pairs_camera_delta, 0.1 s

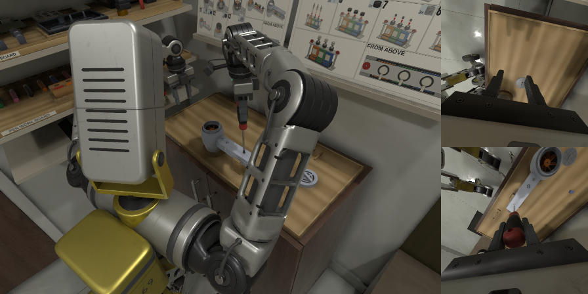R 64 -98 731, 9 74 66, -3 -66 75, 33. L -148 -194 1018, 9 74 67, 78 -47 42, 45. Base. Camera 683, -9 -74 -67

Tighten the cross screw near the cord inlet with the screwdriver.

R: position x=+0 y=+1 z=+1 rotation rx=+1.9 ry=+15.7 rz=+14.1 grip=-15 | L: position x=+0 y=+0 z=+0 | base forward=+0 left=+0 turn_left=+0.0
